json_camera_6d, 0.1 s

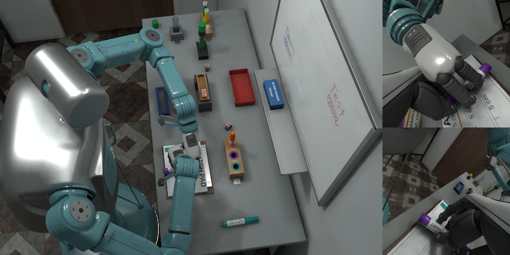R -52 134 1414, 2 48 88, -26 -85 47, 13, tips 17 29 125, 29 54 125, 4 58 125. L 2 121 1421, 4 53 85, -32 -80 51, 11, tips 16 -33 125, 22 -60 125, 4 -59 125. Base. Camera 1326, -3 -51 -86
{"right": {"position": [-0.052, 0.134, 1.414], "rotation": [-0.966, 0.237, -0.105, -0.258, -0.847, 0.465], "gripper": 0.013, "thumb": [0.017, 0.029, 0.125], "index": [0.029, 0.054, 0.125], "middle": [0.004, 0.058, 0.125]}, "left": {"position": [0.002, 0.121, 1.421], "rotation": [-0.947, 0.290, -0.141, -0.320, -0.797, 0.512], "gripper": 0.011, "thumb": [0.016, -0.033, 0.125], "index": [0.022, -0.060, 0.125], "middle": [0.004, -0.059, 0.125]}, "base": [0.000, 0.000, 0.000]}

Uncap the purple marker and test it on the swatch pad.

{"right": {"position": [-0.056, 0.131, 1.408], "rotation": [-0.965, 0.237, -0.107, -0.260, -0.847, 0.464], "gripper": 0.000, "thumb": [0.021, 0.058, 0.114], "index": [0.020, 0.038, 0.118], "middle": [0.004, 0.050, 0.122]}, "left": {"position": [0.005, 0.115, 1.414], "rotation": [-0.946, 0.291, -0.141, -0.321, -0.796, 0.513], "gripper": 0.000, "thumb": [0.018, -0.061, 0.114], "index": [0.020, -0.042, 0.118], "middle": [0.005, -0.050, 0.121]}, "base": [0.000, 0.000, 0.000]}
